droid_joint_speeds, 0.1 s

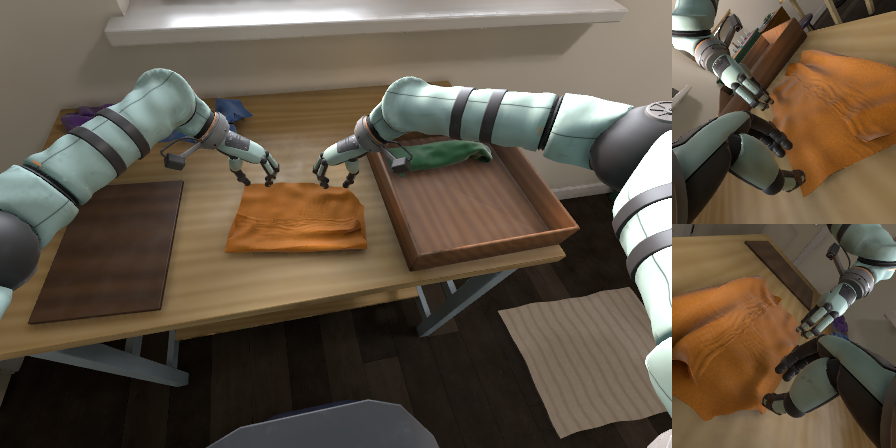R joints 88 54 -83 82 131 -50 -34, 588 -110 27, 0 2 -100, 21 98 2, 27, tips 12 20 105, 18 59 105, 3 59 105. L joints 80 31 -55 55 127 -84 -42, 617 46 26, 0 -3 -100, 10 99 -3, 28, tips 12 -19 104, 18 -60 105, 3 -59 105. Torso joints 154. Base. Camera 201 -16 490, 53 -14 -84, -18 -98 5

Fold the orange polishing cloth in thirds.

[-0.02, -0.03, 0.00, -0.03, -0.01, 0.01, -0.02, 0.66, 0.000, 0.000, 0.000, 0.000, 0.000, 0.000, 0.000, 0.000, 0.000, -0.01, -0.02, 0.00, -0.04, -0.01, 0.00, -0.03, 0.66, 0.000, 0.000, 0.000, 0.000, 0.000, 0.000, 0.000, 0.000, 0.000, 0.000, 0.000, 0.000, 0.00]
